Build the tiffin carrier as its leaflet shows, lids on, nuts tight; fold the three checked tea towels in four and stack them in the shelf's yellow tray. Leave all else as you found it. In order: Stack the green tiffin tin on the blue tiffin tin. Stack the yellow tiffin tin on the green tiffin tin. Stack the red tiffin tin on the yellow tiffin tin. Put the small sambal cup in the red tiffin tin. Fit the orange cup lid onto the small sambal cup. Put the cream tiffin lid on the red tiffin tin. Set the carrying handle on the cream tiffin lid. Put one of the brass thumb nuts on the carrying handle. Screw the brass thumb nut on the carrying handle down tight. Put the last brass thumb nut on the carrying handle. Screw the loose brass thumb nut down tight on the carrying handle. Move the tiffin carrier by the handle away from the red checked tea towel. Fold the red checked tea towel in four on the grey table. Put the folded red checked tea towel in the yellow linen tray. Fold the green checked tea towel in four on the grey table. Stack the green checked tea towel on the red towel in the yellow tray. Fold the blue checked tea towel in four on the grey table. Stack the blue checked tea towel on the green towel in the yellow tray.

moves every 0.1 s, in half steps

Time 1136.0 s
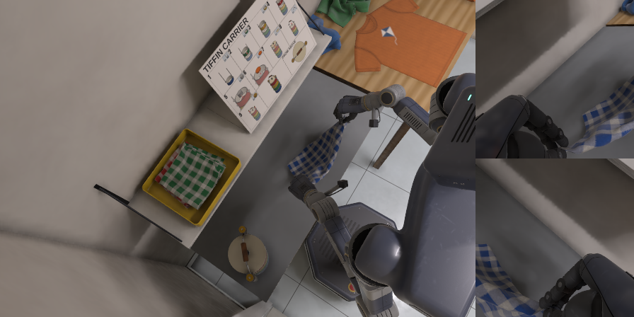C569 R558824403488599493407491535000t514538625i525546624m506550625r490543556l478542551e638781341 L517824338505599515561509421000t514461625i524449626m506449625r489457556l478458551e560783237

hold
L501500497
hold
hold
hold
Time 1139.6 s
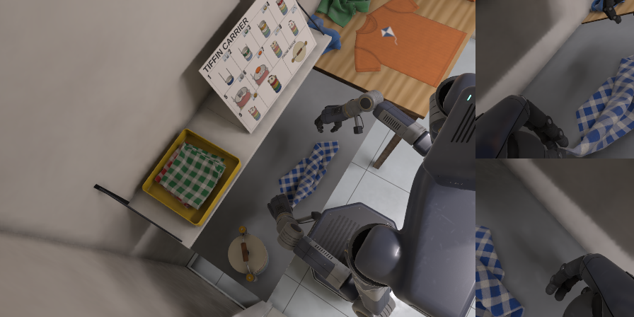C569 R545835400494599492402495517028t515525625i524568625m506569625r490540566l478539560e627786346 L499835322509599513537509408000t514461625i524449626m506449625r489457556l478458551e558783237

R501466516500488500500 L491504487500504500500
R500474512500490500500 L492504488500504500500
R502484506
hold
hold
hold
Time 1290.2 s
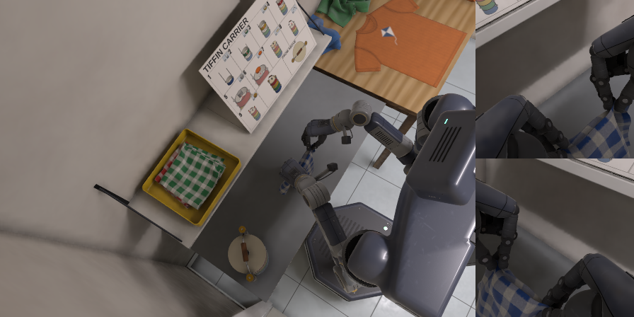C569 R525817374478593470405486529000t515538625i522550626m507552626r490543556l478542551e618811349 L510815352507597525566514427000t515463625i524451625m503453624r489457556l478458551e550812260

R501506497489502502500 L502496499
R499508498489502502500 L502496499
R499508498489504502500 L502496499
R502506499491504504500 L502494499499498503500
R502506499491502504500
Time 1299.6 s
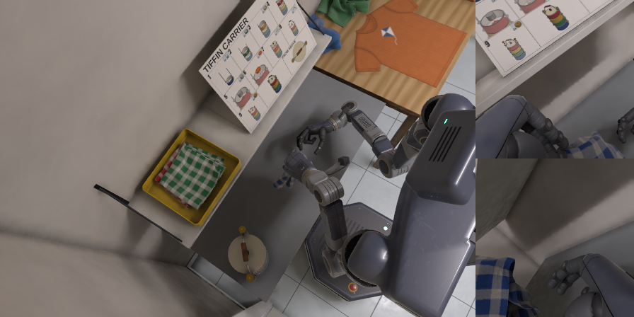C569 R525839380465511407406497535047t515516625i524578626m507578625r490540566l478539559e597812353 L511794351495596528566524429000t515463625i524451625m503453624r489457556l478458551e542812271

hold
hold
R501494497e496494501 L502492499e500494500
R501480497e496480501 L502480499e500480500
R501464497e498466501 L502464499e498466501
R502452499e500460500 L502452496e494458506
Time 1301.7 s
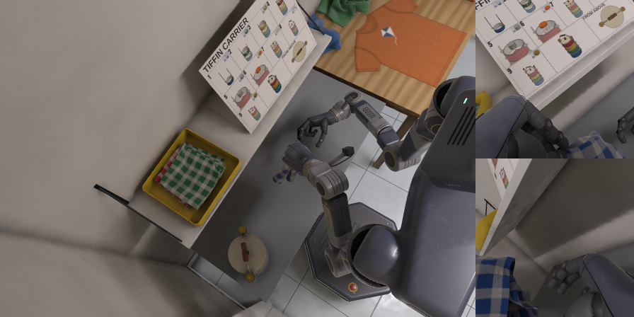C569 R525819380465511407406496535047t515516625i524578626m507578625r490540566l478539559e597792353 L511774351495596528566524429000t515463625i524451625m503453624r489457556l478458551e541792270

hold
hold
hold
hold
hold
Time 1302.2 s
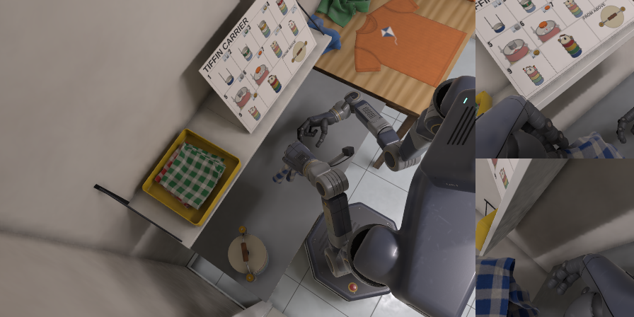C569 R525819380465511407406497535047t515516625i524578626m507578625r490540566l478539559e597792353 L511774351495596528566524429000t515463625i524451625m503453624r489457556l478458551e541792270

hold
hold
R503496498504500502500 L502494499502498499500
R508496497508500504500 L502490499503496501500
R512494497513500508500 L502490499
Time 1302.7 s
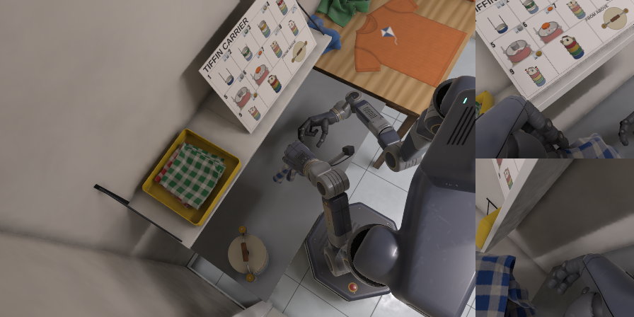C569 R526818380464514408407493535047t515516625i524578626m507578625r490540566l478539559e598792353 L511773351495596529567525430000t515463625i524451625m503453624r489457556l478458551e541792271

R516492495516502513500 L501490497501498502500
R517492493519502514500 L501490497501498502500
R518492495520502516500 L502490499501498502500
R518492495520502516500 L502490499501496502500
R518492495522502515500 L502490499501496502500
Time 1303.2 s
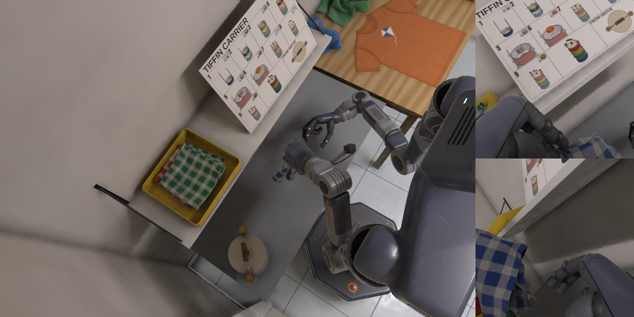C569 R531817380460526412410474534047t515516625i524578626m507578625r490540566l478539559e603793350 L511771352492595529568526432000t515463625i524451625m503453624r489457556l478458551e540792273

R518492495522502515500 L500492500
R518492495520502516500 L501492497501498502500
R517494493520502516500 L501490497501496502500
R517492493520502516500 L502490499
R518492495520502516500 L500490500501498502500
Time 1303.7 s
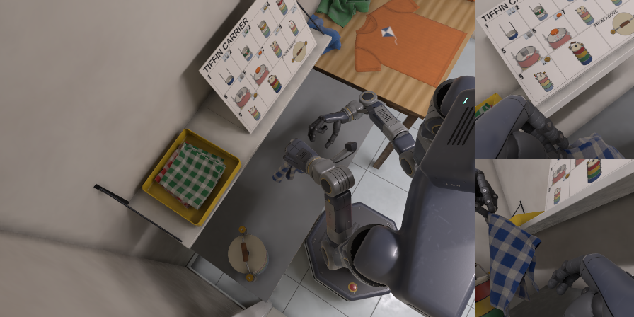C569 R535816379454536419415455528047t515516625i524578626m507578625r490540566l478539559e609792347 L511769352491595530570528434000t515463625i524451625m503453624r489457556l478458551e539792275

R518492495522502515500 L500490500501496502500
R518492495522502515500 L501490497503496501500
R519494492520502516500 L501492497
R519494492520502516500 L501492497501498502500
R520492494520502516500 L501490497501496502500
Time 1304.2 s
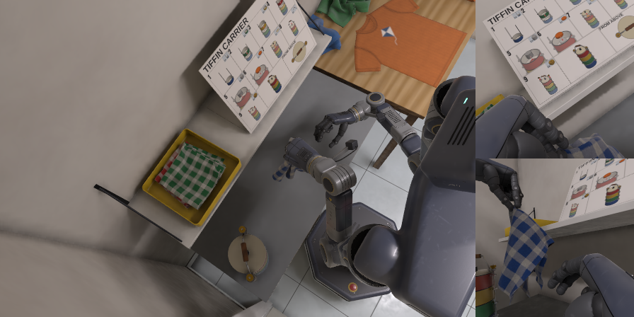C569 R540814378446545429423439519047t515516625i524578626m507578625r490540566l478539559e616792345 L510766352489594531571529436000t515463625i524451625m503453624r489457556l478458551e538791277

R517492493520504516500 L502490499501496502500
R516494492520504516500 L500490500501498502500
R515494490518504517500 L499492498501498502500
R512494490515506516500t500499500m500501500 L501490497501498502500
R511494488512510518500 L503490498501498502500
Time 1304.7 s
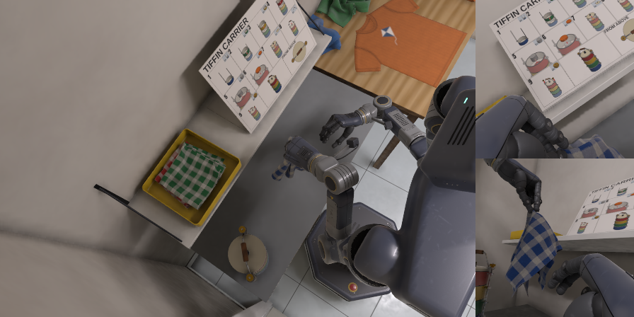C569 R543813377436547440435425511048t515516625i524578626m507578625r490540566l478539559e622790342 L510764352487594532572531438000t515463625i524451625m503453624r489457556l478458551e536791279

R508494487510510519500 L502490499501496502500
R506494484509510518500 L501492497501496502500
R506494484507512517500i500501500 L501492497501498502500
R506494484508512519500 L499490498503498501500
R505496482508512519500 L500490500503496501500
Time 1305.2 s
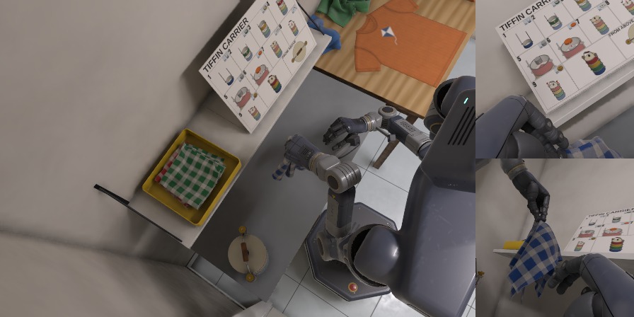C569 R544811373422539452450414511049t515515625i524579626m507579625r490540566l478539559e628787337 L510762352485593533574533441000t515463625i524451625m503453624r489457556l478458551e535790282

R505496485508512519500 L502490499501496502500
R505496485508510519500t500499500 L502490499501498502500
R506496484508510519500 L501490497501498502500
R505494485507512517500 L501492497501498502500
R503494483507512517500 L501492497501496502500
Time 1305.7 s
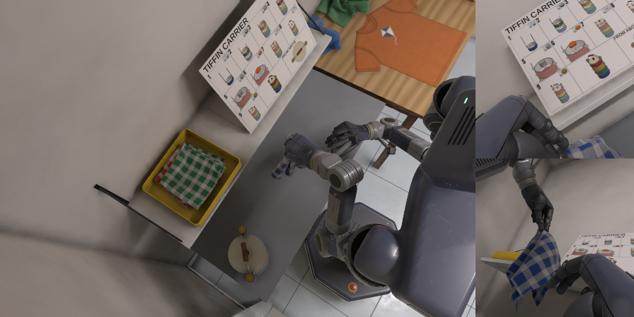C569 R544809370411528463467406509050t514514625i524579626m507579625r490540566l478539559e631785333 L509759353483593533575534443000t515463625i524451625m503453624r489457556l478458551e534790284

R505496482508512519500i499501500m500501500 L501490497501496502500
R506496484508510519500 L502490499501498502500
R505496485508510519500 L502490499501498502500
R503496483508510519500 L501490497501496502500
R505496485509512518500t501499500 L501490497
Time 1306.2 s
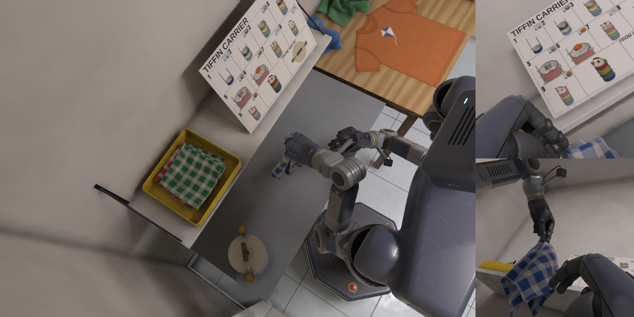C569 R545808367404514475485401504050t514514625i523580626m507580625r490540566l478539559e631785331 L509757353480592533576536446000t515463625i524451625m503453624r489457556l478458551e533789287

R505496485508512516500 L502490499503498501500
R505496485505510516500 L502490499504498502500
R504496488506506513500 L502492499501498502500
R502496492504504509500 L502492499501496502500
hold
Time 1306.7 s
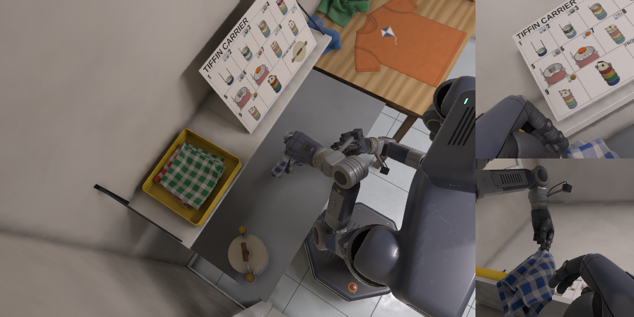C569 R545807364402504483496400500051t515514625i523580626m507580625r490540566l478539559e630785330 L509755353478591534577538448000t515463625i524451625m503453624r489457556l478458551e533788289

R501498497501502502500
L501498497
hold
hold
R502500499
hold
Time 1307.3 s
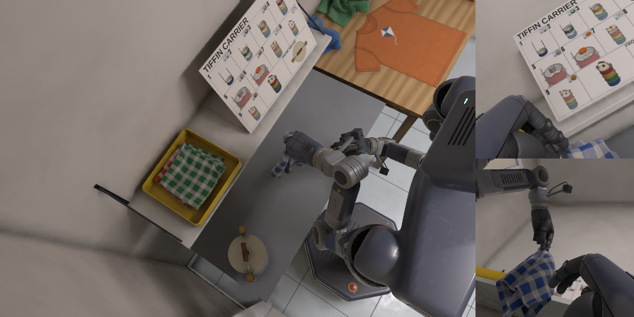C569 R545807364401504484496400500051t515514625i523580626m507580625r490540566l478539559e630785330 L509755353478591534577538448000t515463625i524451625m503453624r489457556l478458551e533788289

L502498496
hold
hold
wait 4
R502498499498496497500
R500496500496494493500t500501500e511498505
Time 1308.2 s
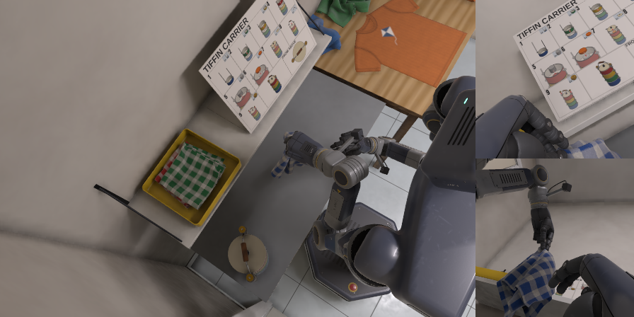C569 R545807364402505482495400501051t515514625i523580626m507580625r490540566l478539559e630785330 L509755353478591534577538448000t515463625i524451625m503453624r489457556l478458551e533788289

R499496503495492489500
R499496506492490484500i500499500m500499500
R497494507491488482500
R497494507490488481500
R497494507490488481500t500507499i500497499m500497499r500500499
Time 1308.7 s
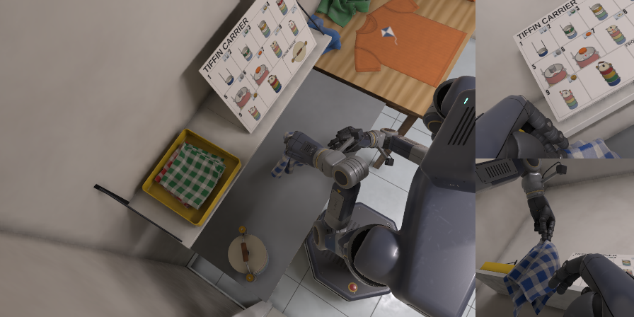C569 R544806366406518470478403508050t515514625i523579626m507579625r490540566l478539559e633784330 L509755353478591534577538448000t515463625i524451625m503453624r489457556l478458551e533788289

R497494507490488481500t500503500m500498500
R497494507490488481500t500507499i500496499m500496499
R497494507490488481500t500499500i501501500m500501500
R497494507490486481500i501500501m500499500
R494494506490486481500t500499500i500501501m500500501
